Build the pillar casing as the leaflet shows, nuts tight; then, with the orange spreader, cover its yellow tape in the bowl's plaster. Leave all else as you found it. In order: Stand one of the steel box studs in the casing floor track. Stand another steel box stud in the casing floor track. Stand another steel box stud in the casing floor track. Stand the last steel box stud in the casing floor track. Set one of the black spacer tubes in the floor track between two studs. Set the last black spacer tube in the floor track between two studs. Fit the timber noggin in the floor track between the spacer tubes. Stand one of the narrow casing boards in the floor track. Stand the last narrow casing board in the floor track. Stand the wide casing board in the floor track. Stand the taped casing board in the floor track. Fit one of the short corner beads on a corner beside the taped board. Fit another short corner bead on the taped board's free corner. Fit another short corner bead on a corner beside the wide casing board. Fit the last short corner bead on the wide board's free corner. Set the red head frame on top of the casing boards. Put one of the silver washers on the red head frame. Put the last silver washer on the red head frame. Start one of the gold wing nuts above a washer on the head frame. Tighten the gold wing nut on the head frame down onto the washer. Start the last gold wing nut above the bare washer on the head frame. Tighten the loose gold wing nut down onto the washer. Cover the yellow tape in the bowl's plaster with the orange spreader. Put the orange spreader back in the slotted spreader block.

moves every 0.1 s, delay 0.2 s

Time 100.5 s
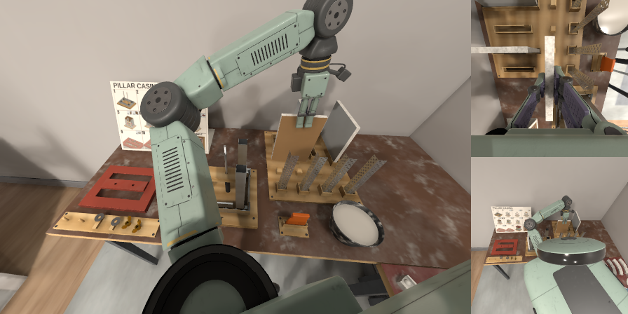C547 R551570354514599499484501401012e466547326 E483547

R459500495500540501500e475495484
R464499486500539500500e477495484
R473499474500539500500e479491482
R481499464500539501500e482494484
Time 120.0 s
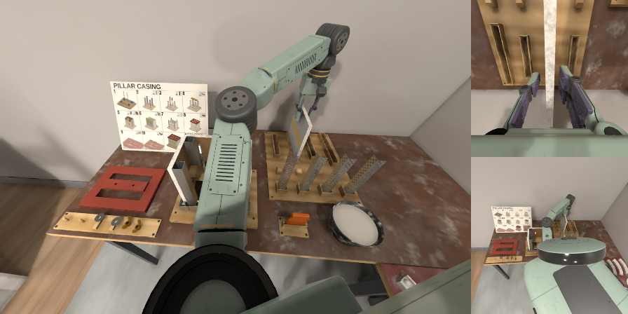C547 R570587388500600500400500508035e503552333 E483547

hold
R500500500
hold
hold
hold
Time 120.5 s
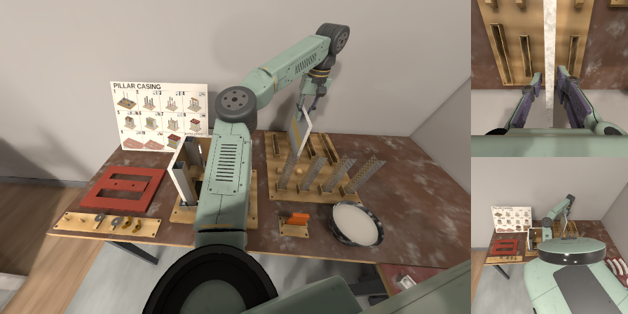C547 R570587388500600500400500508023e503552333 E483547

hold
hold
R500500500500500500495
R500500500500500500504
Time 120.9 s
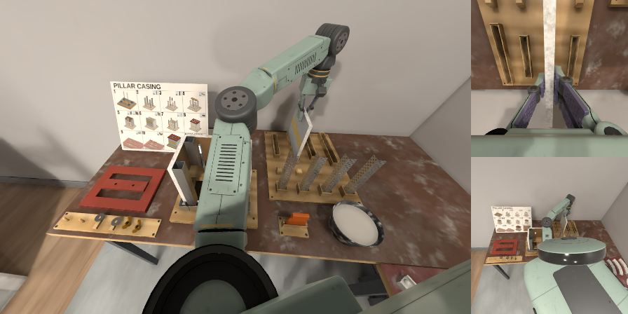C547 R569587388500600500400500508012e503552333 E483547

hold
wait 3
R500491500
R500481500
R500468499
